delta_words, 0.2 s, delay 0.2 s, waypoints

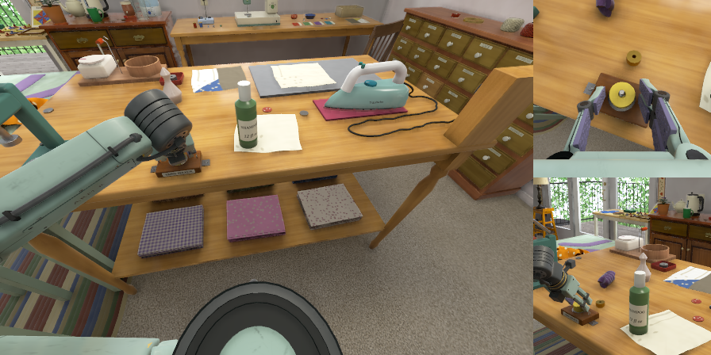R -240 359 414, -32 75 58, 87 0 49, 54. Base. Camera 414, 0 74 67, 100 0 0

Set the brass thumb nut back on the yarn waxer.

R up 11 tipaway 0 B501500500
